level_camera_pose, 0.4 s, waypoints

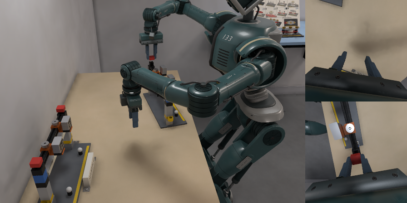R -12 503 1312, 0 100 0, -96 0 -27, 27. L -81 595 872, 0 100 -1, 28 0 -96, 56. Base. Camera 734, -1 51 86, 100 1 0
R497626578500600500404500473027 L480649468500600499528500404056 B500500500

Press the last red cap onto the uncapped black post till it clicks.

R497628578500600500404500473001
